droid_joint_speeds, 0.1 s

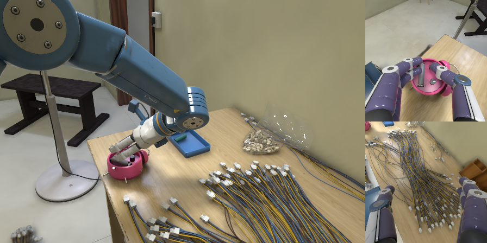R joints 166 37 94 11 -46 3, 609 -292 264, 48 56 -68, 84 -52 17, 126, tips 0 -75 146, 12 74 147, -12 74 147. L joints 125 18 72 127 85 47, 508 503 77, -49 58 -64, 78 62 -3, 15, tips 0 17 145, 12 -15 146, -12 -16 146. Torso joints 550. Camera 365 -32 458, 45 75 -48, 87 -49 5

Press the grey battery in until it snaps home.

[-0.01, -0.01, -0.01, 0.01, 0.00, -0.01, 0.00, 0.000, 0.000, 0.000, 0.000, 0.000, 0.000, 0.000, 0.000, 0.000, -0.12, 0.00, -0.18, 0.02, 0.02, -0.08, 0.88, 0.000, 0.000, 0.000, 0.000, 0.000, 0.000, 0.000, 0.000, 0.000, 0.000]
